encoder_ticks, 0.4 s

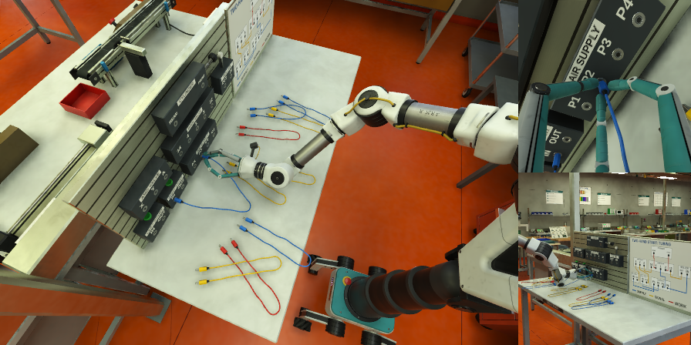R joints 61 34 -111 69 -37 -53 -43, 813 -209 78, 98 -6 -17, -17 1 -99, 15, tips 0 -17 200, 10 7 197, -14 2 195. Torso joints 474. Base. Camera 480 235 899, 14 -47 -87, -95 -31 2
2746,2438,782,2831,1628,1445,1557,15,0,-17,200,10,7,197,-14,2,195,474,0,0,2048

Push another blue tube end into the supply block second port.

2736,2432,782,2814,1596,1429,1584,14,0,-17,201,10,6,197,-13,1,195,474,0,0,2048
